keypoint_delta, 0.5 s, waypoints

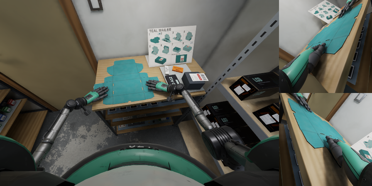R 127 629 461, -25 95 19, -74 -32 59, 27, tips 54 105 74, 27 141 100, 5 153 102, -18 145 98, -39 121 88. L -294 632 385, 15 95 27, -50 31 -81, 31, tips 55 -104 74, 26 -143 97, 4 -155 101, -18 -145 97, -39 -121 88. Base. Head 0 53. Camera 1410, 0 81 59, 100 0 0

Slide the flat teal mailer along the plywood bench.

R499507500504502498497499503t501499500i500503496m499500500r500499501l499502497 L501504501500500499495505492t500500500i501500498m501502501r500501500l500499498 B500500500 E501500
